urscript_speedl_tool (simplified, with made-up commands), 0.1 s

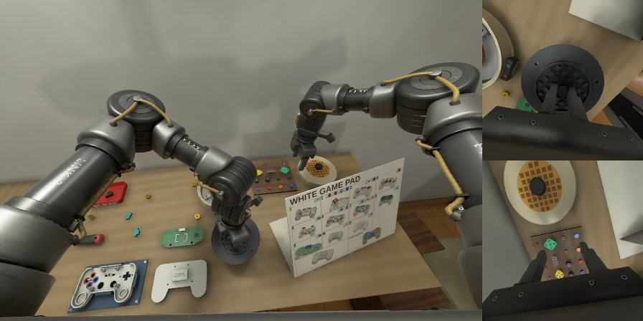R 221 567 485, 0 100 0, 12 0 -99, 64. L -30 595 201, 0 100 0, 41 0 -91, 21. Base. Camera 701, -1 76 66, 100 2 0

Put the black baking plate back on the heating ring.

right: speedl(in_tool([0.000, 0.000, 0.000, 0.00, 0.00, 0.00]), a=5)
right: rq_move(106)
left: speedl(in_tool([0.037, -0.265, -0.035, -0.06, -0.02, -0.43]), a=5)
left: rq_move(254)
set_base([0.000, 0.000, 0.00])
